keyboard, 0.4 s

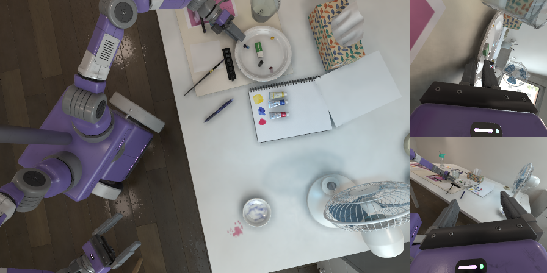R -232 805 -234, 74 7 67, 63 -41 -66, 94. L 134 1057 447, 76 41 -50, 34 -91 -22, 19. Camera 1825, 0 100 5, 100 0 0

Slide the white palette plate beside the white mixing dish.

L> d6 s5
